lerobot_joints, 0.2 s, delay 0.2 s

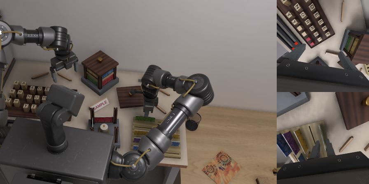R joints 118 35 -125 112 -65 14 -113, 497 -277 72, 0 0 -100, 99 10 0, 20. L joints 133 12 -130 96 -57 38 -138, 541 149 200, 0 0 -100, 78 -62 0, 110. Torso joints 721. Base. Camera -410 -260 1266, 65 3 -76, 15 -98 10
{"right_j1.pos": 117.6, "right_j2.pos": 34.9, "right_j3.pos": -125.3, "right_j4.pos": 111.8, "right_j5.pos": -64.6, "right_j6.pos": 14.3, "right_j7.pos": -112.9, "right_grip.pos": 18, "left_j1.pos": 132.6, "left_j2.pos": 12.3, "left_j3.pos": -129.6, "left_j4.pos": 96.0, "left_j5.pos": -57.0, "left_j6.pos": 38.5, "left_j7.pos": -138.3, "left_grip.pos": 100, "t1.pos": 720.5, "forward.pos": 0.0, "left.pos": 0.0, "turn_left.pos": 0.0}

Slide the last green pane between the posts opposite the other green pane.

{"right_j1.pos": 115.5, "right_j2.pos": 35.3, "right_j3.pos": -123.6, "right_j4.pos": 111.6, "right_j5.pos": -65.9, "right_j6.pos": 12.6, "right_j7.pos": -112.9, "right_grip.pos": 18, "left_j1.pos": 132.7, "left_j2.pos": 12.3, "left_j3.pos": -129.6, "left_j4.pos": 95.9, "left_j5.pos": -57.0, "left_j6.pos": 38.6, "left_j7.pos": -138.4, "left_grip.pos": 100, "t1.pos": 720.0, "forward.pos": 0.0, "left.pos": 0.0, "turn_left.pos": 0.0}
